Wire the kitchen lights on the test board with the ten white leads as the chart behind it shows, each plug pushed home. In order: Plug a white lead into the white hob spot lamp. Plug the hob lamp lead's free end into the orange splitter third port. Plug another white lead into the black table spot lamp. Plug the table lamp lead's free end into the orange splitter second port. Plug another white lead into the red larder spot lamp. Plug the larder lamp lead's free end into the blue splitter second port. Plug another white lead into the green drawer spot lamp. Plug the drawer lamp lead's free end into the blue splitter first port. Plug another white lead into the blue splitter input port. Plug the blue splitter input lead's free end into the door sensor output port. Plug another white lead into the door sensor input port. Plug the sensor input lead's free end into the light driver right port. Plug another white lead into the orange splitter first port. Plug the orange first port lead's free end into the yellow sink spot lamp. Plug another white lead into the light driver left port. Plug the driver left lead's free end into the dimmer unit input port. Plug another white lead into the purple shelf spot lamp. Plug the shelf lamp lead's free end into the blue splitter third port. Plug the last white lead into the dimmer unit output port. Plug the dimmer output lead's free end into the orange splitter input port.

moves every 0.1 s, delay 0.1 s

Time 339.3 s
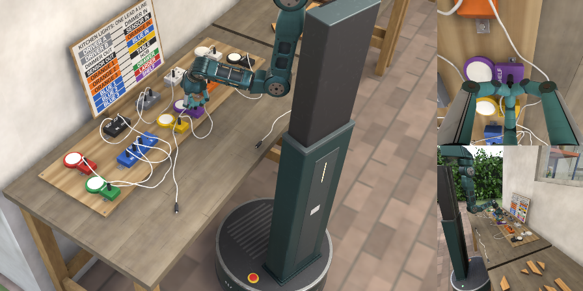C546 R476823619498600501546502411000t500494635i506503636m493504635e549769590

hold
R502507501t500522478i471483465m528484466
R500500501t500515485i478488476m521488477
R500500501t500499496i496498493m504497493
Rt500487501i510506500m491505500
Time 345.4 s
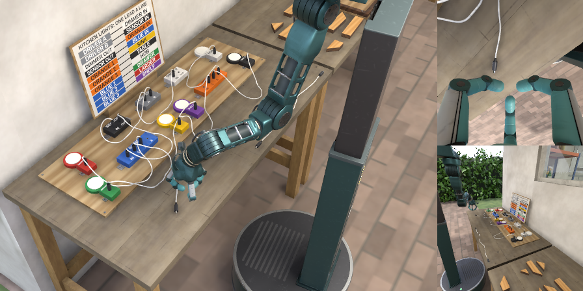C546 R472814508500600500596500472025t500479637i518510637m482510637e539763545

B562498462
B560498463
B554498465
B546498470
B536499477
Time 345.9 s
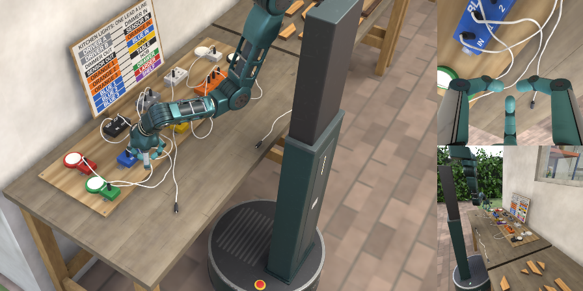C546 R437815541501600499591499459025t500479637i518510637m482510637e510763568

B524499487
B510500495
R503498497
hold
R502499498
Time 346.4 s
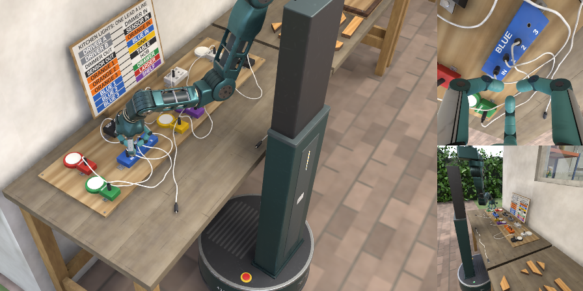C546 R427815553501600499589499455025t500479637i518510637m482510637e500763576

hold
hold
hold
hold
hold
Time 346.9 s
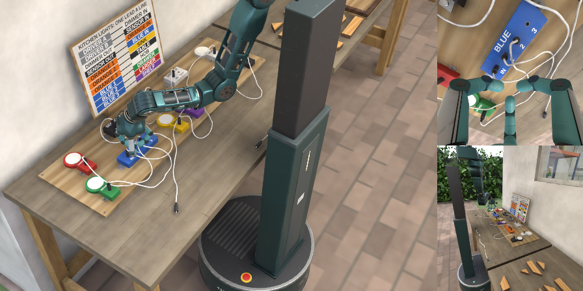C546 R427814553500600500589500454025t500479637i518510637m482510637e501764576

R505497496500510500500
R508496493500521500500
R512496488499532501500
R517498485497540503500
R520498482490541508500
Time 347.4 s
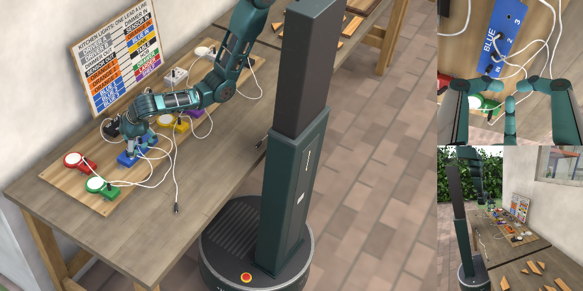C546 R432813549498600498567500425025t500479637i518510637m482510637e499762572

R522499481484539512500
R522500484478536512500
R520500486473534511500
R517501487472535507500
R515501487473536502500
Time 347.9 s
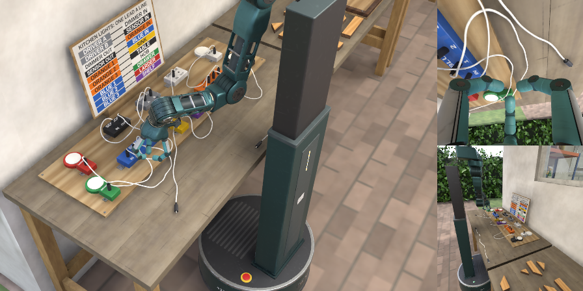C546 R441812540472593475512477403025t500479637i518510637m482510637e510766578

R513501488475537497500
R513501488476537494500
R512500489478538491500
R512500489480539488500
R511500489481539485500
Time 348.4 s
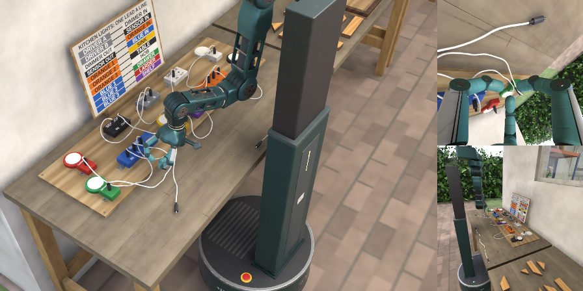C546 R449813532453579462450440438025t500479637i518510637m482510637e518768584

R511501489483538483500
R511502489485537481500
R511503488488537479500
R511504487493537475500
R512505486497535473500
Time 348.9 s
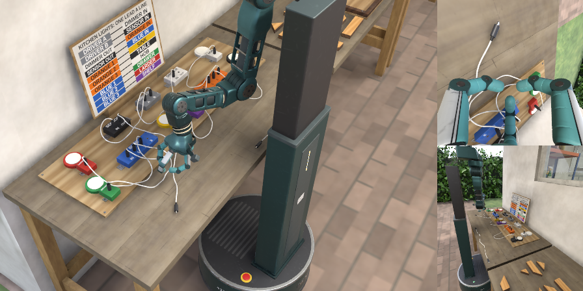C546 R456814526457587474410460515025t500479637i518510637m482510637e515768582

R513509485502534471500
R513513484505533471500
R512515486507533476500
R511517489507532483500
R508513493504525491500
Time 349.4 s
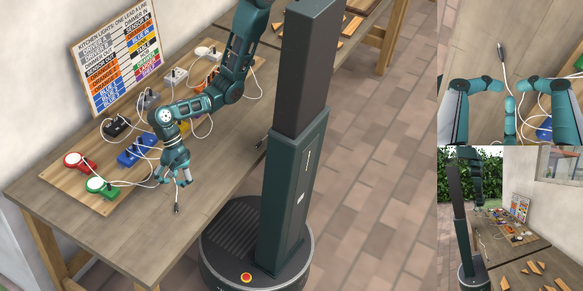C546 R463820519492600495424497565025t500479637i518510637m482510637e506765574

R505508496501517497500
R503504499500508499500
hold
hold
R499509497500503501500
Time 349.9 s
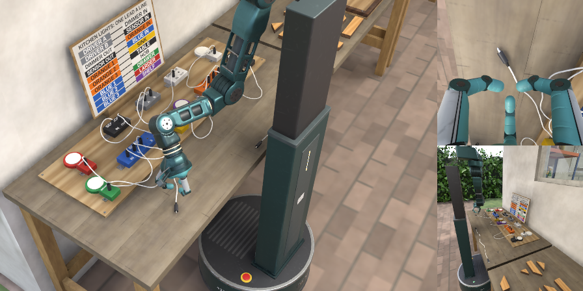C546 R466824517500600500444500583025t500479637i518510637m482510637e506765573

R499519494500506501500
R500526493500507500500
R499526494499506500500
R500521497
R500513499500501501500
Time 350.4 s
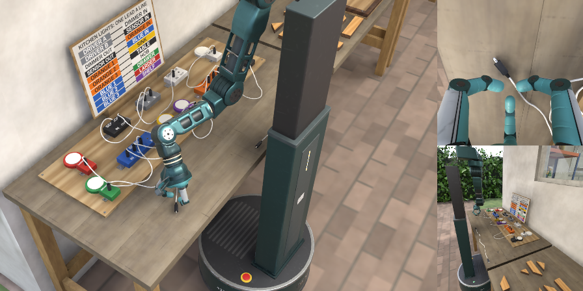C546 R465834514500600500452500588025t500479637i518510637m482510637e506764572

R500506500
R500501500500500500500
hold
hold
R500501500t500502500i498499500m503498500
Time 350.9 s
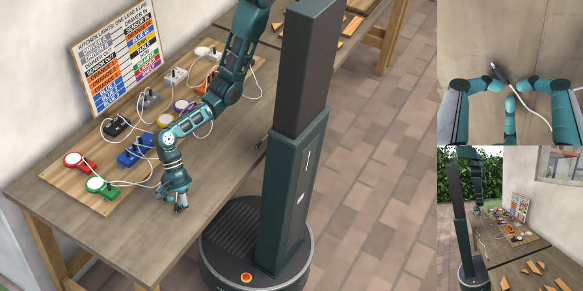C546 R465837514500600500453500588025t500479637i518510637m482510637e505764571

Rt500504500i496497500m505497500
R500501500t500504500
Rt500504500i496497500m505497500
Rt500504500i496497500m505497500
Rt500504500i496497500m505497500
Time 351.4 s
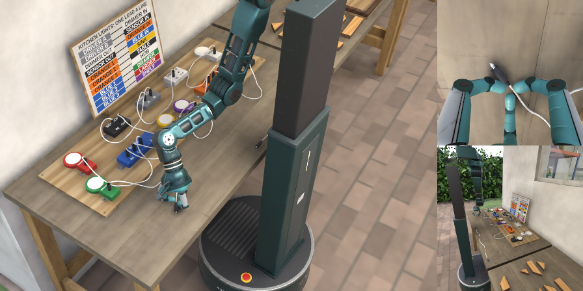C546 R465838514500600500453500588014t500484637i513508637m488507637e505764571

Rt500504500i495497500m505497500
Rt500505500i495497500m505497500
Rt500505500i495497499m505497499
Rt500505500i494497499m506497499
Rt500505499i498499498m502499498
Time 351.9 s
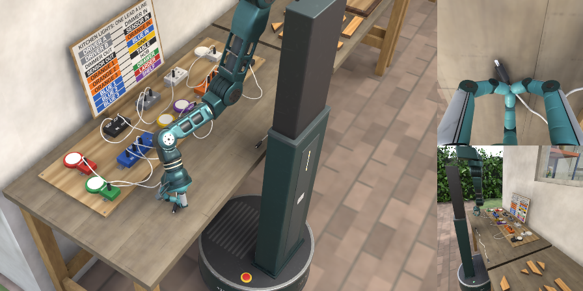C546 R465838514500600500453500588003t500491637i509505638m492505638e505764571

R500500500t500506499
R500497500t500502498i497498497m503498497
R500492500t500510492i484491487m516491487
R500486502t500518483i474485473m525485473
R499482503t500523476i469482461m530482461
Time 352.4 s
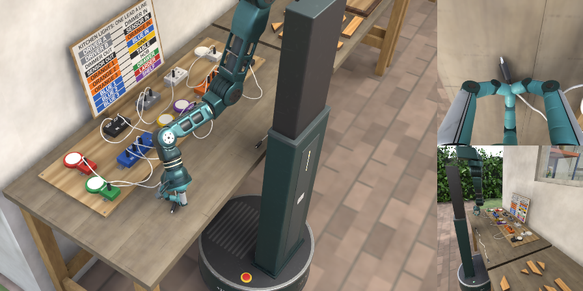C546 R465835514500600500453500588000t500494636i508505637m494504637e505764572

R498482504
R498484504t500522478i470483463
R499491503m529483463
R499497501
hold
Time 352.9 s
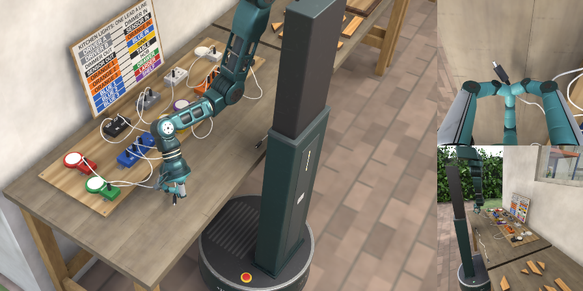C546 R465828515500600500453500588000t500495635i507504637m494503636e507765573

R500500500
Rt500521480i471483466m528484466
R500498500t500518484i474485472m525485472
R500488501502502500500t500515487i478487478m522487478
R499475503505506500500t500512490i481489483m519489483
R497461507509509500500t500511491i482490485m518490485
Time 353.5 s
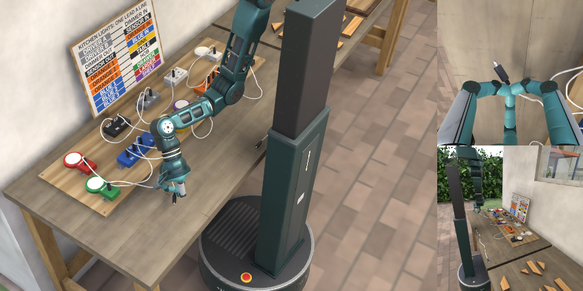C546 R464826516500600501454499589000t500495636i507504637m494504637e507765573

R496452514511511499500i482490484m518490484
R492458527512512498500t500514488i479488480m521488480
R489471542513513498500t500516485i476486476m524486476
R486485551512514498500t500518483i474485472m526485472
R485495556510515499500t500520480i472484467m528484467
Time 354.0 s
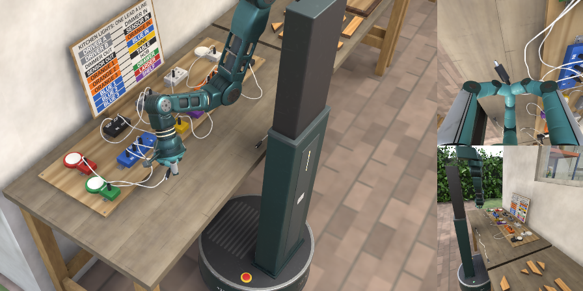C546 R460804531504597522475480595000t500495637i508504638m494504637e504764574

R486500557509515501500t500522477i470483463m530483462
R486501557507516503500t500523476i469482461m531482460
R486500557506517504500
R486500557506517505500m531482461
R485502555508515503500
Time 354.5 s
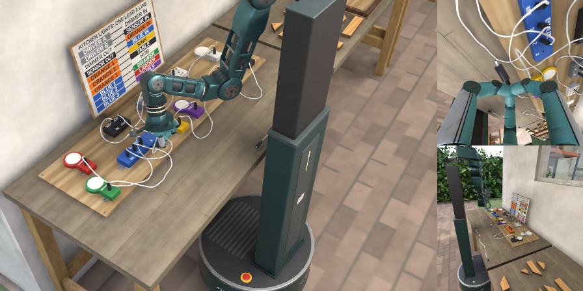C546 R453804559509594531502468595000t500495636i507504637m494504637e506766582

R484505554510513499500
R483512545511510492500
R483520534512507486500
R486522519510504483500
R490521508507502483500
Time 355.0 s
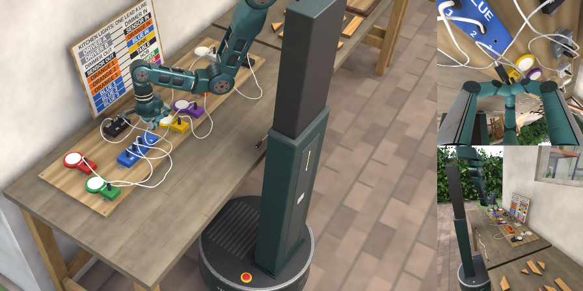C546 R445810587529584546518448584000t500495636i507504637m494504637e493762586

R494515502504501488500
R498509500503500493500
hold
R501501499500500500500
R500500500
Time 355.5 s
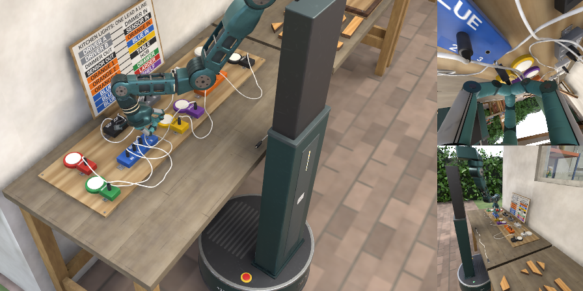C546 R443815588543575550510441580000t500495636i507504637m494504637e485757584

hold
hold
hold
hold
hold
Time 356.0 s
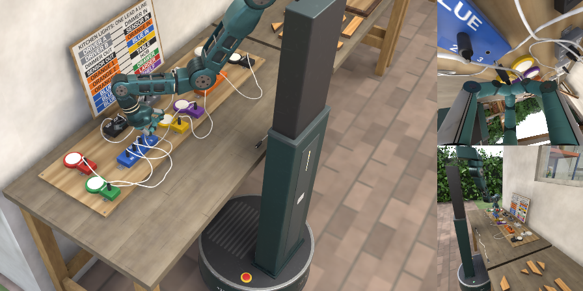C546 R443816588543575550510441580000t500495636i507504637m494504637e485757584

hold
hold
R498502497501500499500
R496505495
R495506494501500499500
R495506494501500499500
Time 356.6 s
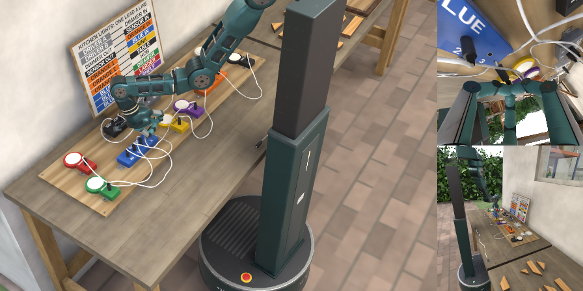C546 R442817587544574551509440579000t500495636i507504637m494504637e483756583

R499505497501500499500
R503504501
R505504503
R505504503
R502503502498500501500
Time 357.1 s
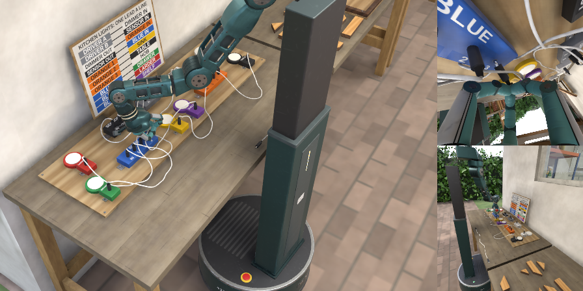C546 R442819586545573552509439579000t500495636i507504637m494504637e482755582

R499502501497500503500
R498501500t500522478i470483464m530483464
Rm530483463
Rt500523476i469482461m531482461
hold
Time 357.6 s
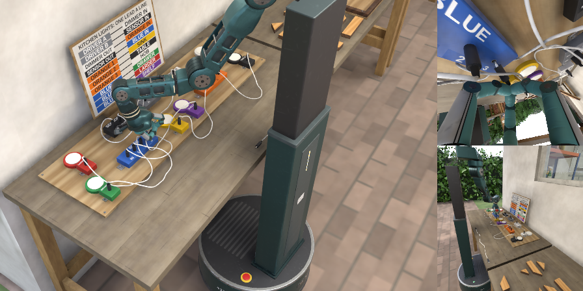C546 R443820586543575550510441580000t500495636i507504637m494504637e484757583

hold
hold
hold
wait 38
R498501498495500503500
R496500497491500507500
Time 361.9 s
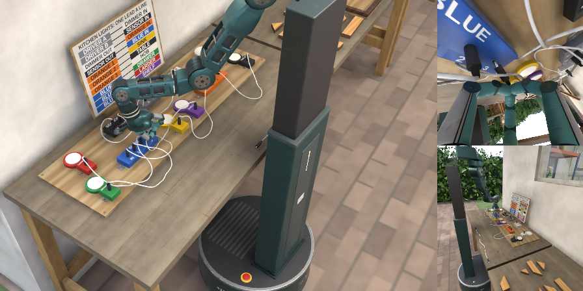C546 R443820586543575550510441580000t500495636i508504637m494503637e484757583

R496500496489500509500
R495500496488500510500
R495501496488500511500
R494501495488500511500
R494502495487500510500
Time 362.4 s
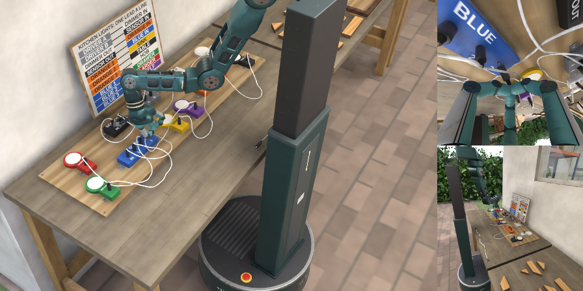C546 R441820585529590533519460590000t500495636i508504637m494503637e493762588

R494503495487500511500
R495504495487500511500
R496505495487500510500
R496506496488500510500
R496506496489500510500
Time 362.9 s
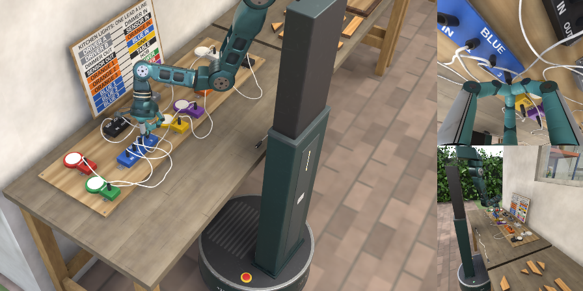C546 R438820581507599508524490597000t500495636i508504637m494503637e504766592

R497506497493500506500
hold
hold
hold
hold
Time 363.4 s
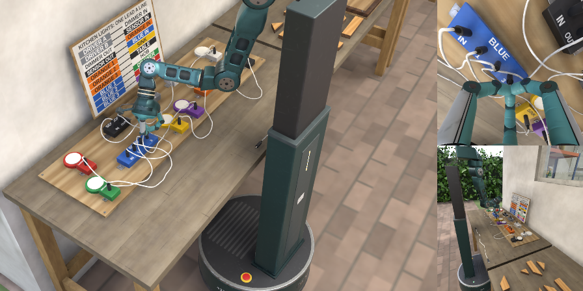C546 R436820580499600500525500597000t500495637i507504637m494503637e506767593

R501503500
hold
hold
hold
R502504500
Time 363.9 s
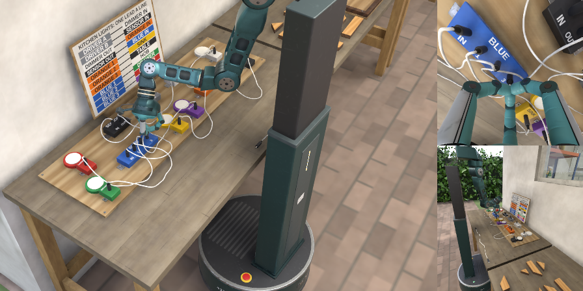C546 R436820580499600500525500597000t500495637i507504637m494503637e507767593

R503506500
R503509500
R502512500
R502515500
R502518500
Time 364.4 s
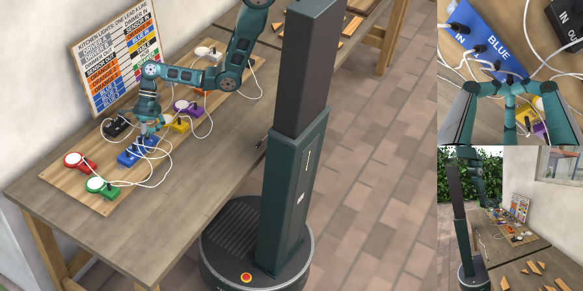C546 R437822580498600500525501597000t500495636i507504637m494503637e508767593

R502517500i469482462
Rt500523477
hold
hold
R501507500t500520480i472484467m528484467
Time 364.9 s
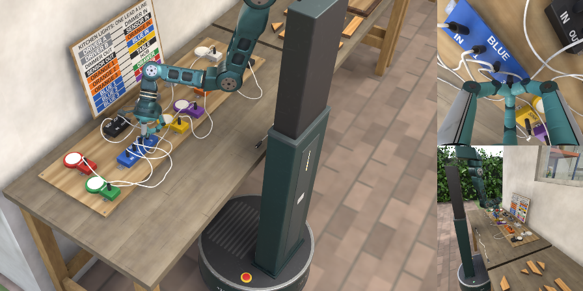C546 R437823580497600500525501597000t500495636i507504636m494503636e508767593

R499500500t500507491i485491484m514492484
R499499500t500491499i503502497m496502497
Rt500485501i510506500m488507500
Rt500483503i511506502m487508502
R500499501i511506503m488507503
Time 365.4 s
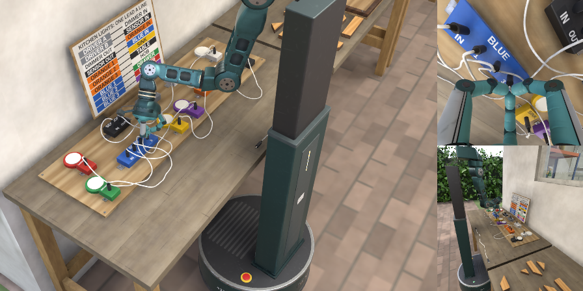C546 R437822580500600500525500597018t500482636i514508635m486508635e507767593

R501488502t500497500i505503501m496502501
R507477505500501500500t500501500i501500500
R523477516500508500500t500502500i498499500
R540484527500515499500
R549492533500518499500
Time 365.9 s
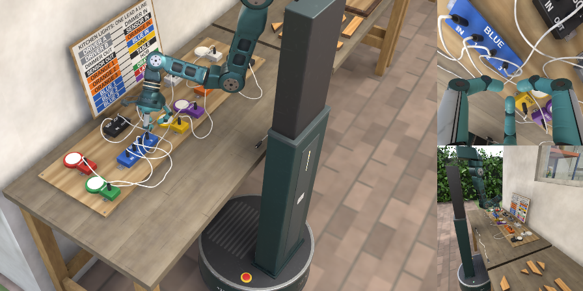C546 R443814585500600500532500595026t500479637i518511636m482511636e511768593

R551497534501518499500
R548500533501518499500
R542501530501516499500
R531502521501512498500
R520501513501508498500
